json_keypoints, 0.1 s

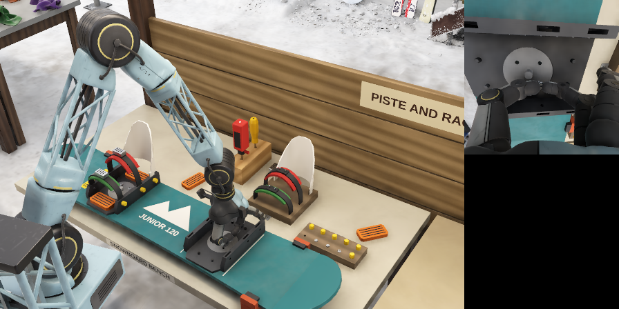R 461 -303 73, 10 -3 -99, 95 -30 10, 3, tips 0 -15 157, 30 109 169, 0 11 160, -30 109 169. Base. Camera -652 -810 1239, 75 33 -58, 36 -93 -6
{"arm": {"points": [448.7, -299.3, 192.3, 449.8, -299.3, 71.8, 471.3, -306.0, 74.1], "thumb": [0.0, -15.1, 157.1], "index": [30.3, 108.5, 169.2], "middle": [0.0, 10.8, 160.2], "ring": [-30.3, 108.9, 169.0]}, "base": [0.0, 0.0, 0.000]}

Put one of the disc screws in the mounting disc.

{"arm": {"points": [446.1, -299.1, 189.9, 448.3, -299.3, 69.5, 467.6, -305.4, 71.6], "thumb": [0.0, -14.6, 156.7], "index": [30.3, 109.1, 168.5], "middle": [0.0, 7.6, 158.5], "ring": [-30.3, 108.8, 169.1]}}
